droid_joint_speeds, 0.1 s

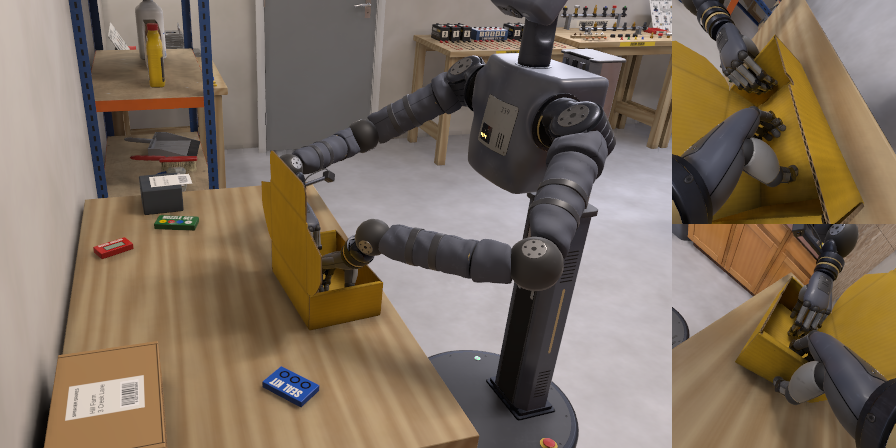R joints 50 29 -58 74 95 -67 -65, 543 -72 31, 0 14 -99, -5 99 14, 19, tips 15 33 122, 21 67 125, 4 68 125, -12 68 122, -28 67 109. L joints 52 40 -70 93 74 -49 -34, 534 98 17, 15 3 -99, -25 97 -1, 58, tips 12 -14 124, 20 -89 125, 4 -85 125, -13 -86 122, -27 -88 109. Torso joints 681. Base. Camera 928 1199 778, -30 -84 -45, -95 32 4

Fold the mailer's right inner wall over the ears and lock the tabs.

[-0.04, 0.04, 0.04, -0.04, 0.21, 0.04, -0.18, 1.00, 0.000, 0.015, -0.006, -0.001, -0.012, -0.006, 0.000, -0.020, -0.005, -0.003, -0.010, -0.004, 0.004, -0.011, 0.000, 0.00, 0.01, 0.00, 0.00, 0.01, 0.00, -0.01, 0.38, 0.000, 0.000, 0.000, 0.000, 0.000, 0.000, 0.000, 0.000, 0.000, 0.000, 0.000, 0.000, 0.000, 0.000, 0.000, -0.001, 0.000, 0.000, 0.00]
